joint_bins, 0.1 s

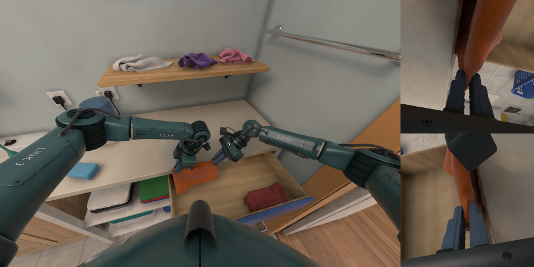R joints 63 38 -82 85 -70 61 -71, 457 -63 921, -17 65 -74, 97 25 0, 8. L joints 81 12 -105 86 -98 101 1, 417 96 922, -11 45 -88, -97 -25 -1, 8. Torso joints 472. Base. Head 0 43. Camera 112 0 1405, 73 0 -68, 0 -100 0

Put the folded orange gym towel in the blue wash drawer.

128 128 128 128 128 128 128 12 128 128 128 128 128 128 128 11 128 128 128 128 128 128
